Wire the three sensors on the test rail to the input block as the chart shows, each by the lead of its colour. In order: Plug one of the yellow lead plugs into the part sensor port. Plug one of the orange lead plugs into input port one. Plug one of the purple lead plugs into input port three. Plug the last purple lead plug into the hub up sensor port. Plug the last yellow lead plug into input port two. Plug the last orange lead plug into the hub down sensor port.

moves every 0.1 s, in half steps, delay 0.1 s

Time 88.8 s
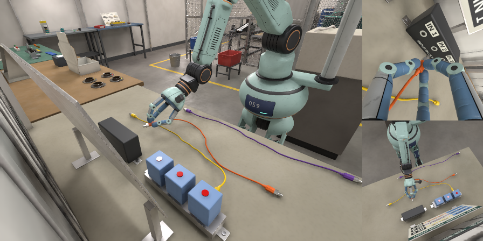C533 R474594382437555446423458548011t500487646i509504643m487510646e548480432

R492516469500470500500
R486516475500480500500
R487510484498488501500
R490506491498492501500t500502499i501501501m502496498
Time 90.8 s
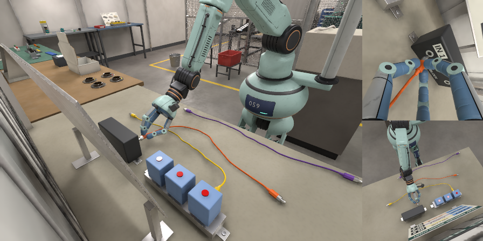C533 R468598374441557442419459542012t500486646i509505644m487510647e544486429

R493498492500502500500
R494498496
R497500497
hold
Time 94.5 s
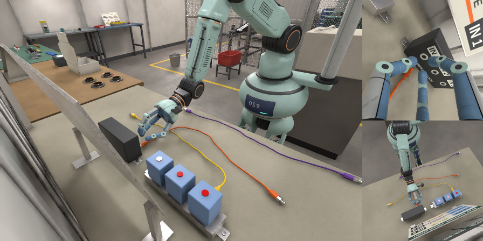C533 R469596374434542437425455549024t500480647i517510647m483510647e542489429

R524484523512500487500
R521486520511500489500
R515490516509500490500
R510494509508500493500
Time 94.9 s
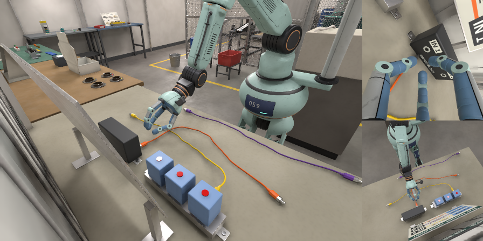C533 R474593379438553441421458545025t500480647i518510647m482510647e547481432

R506498504505500496500
R503498501
hold
hold
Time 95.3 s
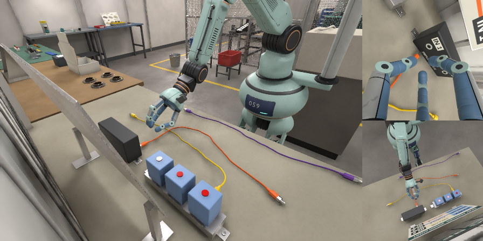C533 R475593380440556443420458544025t500480647i518510647m482510647e548480433

R499508503
R497516503
R496522506500502500500
R497526508
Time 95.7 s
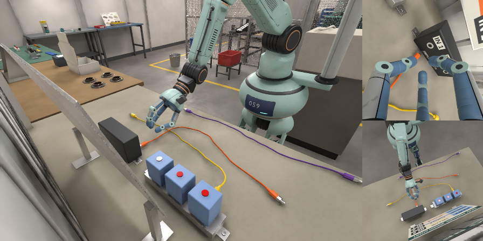C533 R474595381440556443420458544025t500480647i518510647m482510647e546482432

R497524508500502500500
R496518506
hold
hold
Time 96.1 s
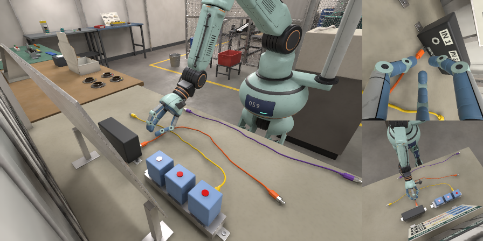C533 R474600382439556444421459545025t500480647i518510647m482510647e544485432

hold
hold
R496504495
R489508489
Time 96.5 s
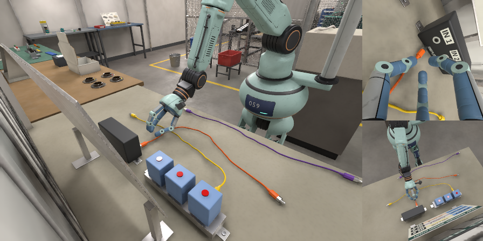C533 R473600382439556444421458545025t500480647i518510647m482510647e544485431

R480512482
R474516476500502500500
R473520474
R476522477
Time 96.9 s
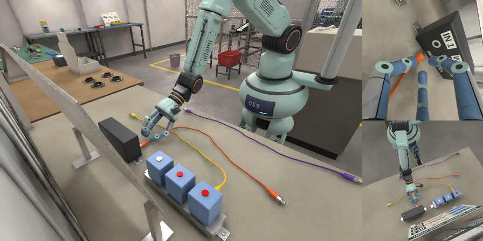C533 R468604377439556444421458545025t500480647i518510647m482510647e541490429

R483520485
R490520491
R493514494
R497512497t500504500i495497500m504497500
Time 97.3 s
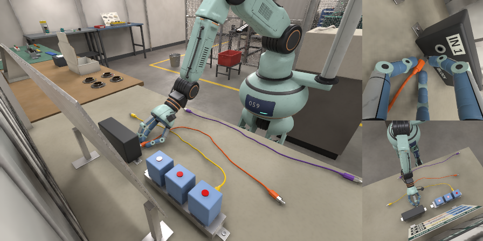C533 R466606375438555444421458545022t500483646i518510647m484511646e540494427

R497512499t500501499i496497498m503497498
R498512501t500504499i492495497m506494497
hold
R499510503i496498498
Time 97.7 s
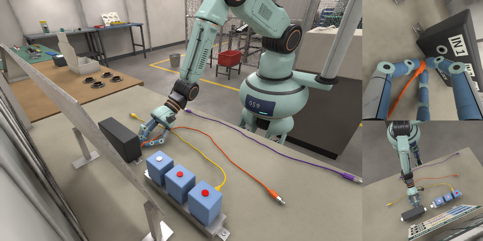C533 R465607374438555444421458545011t500487644i510506644m488511645e539495427

hold
R499510503
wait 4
R499508503
R499504503
R499502503
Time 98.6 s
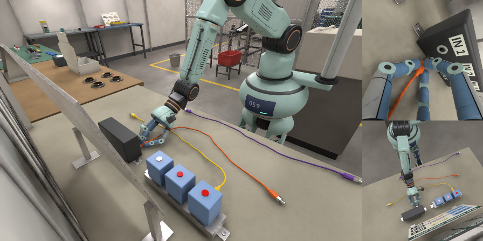C533 R465607374438555444421458545011t500487645i509505643m487511646e539495427

R499498503
R499492503
R498488501t500502499i499500500m504493498
R500484500t500502499i501501501m502495499
